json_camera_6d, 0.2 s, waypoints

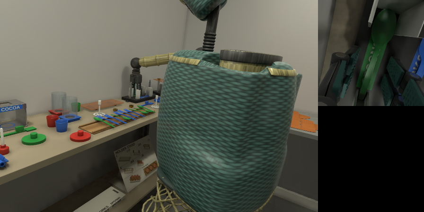R -182 -102 1665, -5 94 34, 83 23 -50, 45. Base. Camera 404, 10 -96 -26
{"arm": {"position": [-0.182, -0.102, 1.665], "rotation": [0.550, -0.254, 0.796, 0.833, 0.226, -0.504], "gripper": 0.045}, "base": [0.000, 0.000, 0.000]}

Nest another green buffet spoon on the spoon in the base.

{"arm": {"position": [-0.183, -0.101, 1.665], "rotation": [0.550, -0.255, 0.795, 0.834, 0.226, -0.504], "gripper": 0.046}, "base": [0.000, 0.000, 0.000]}
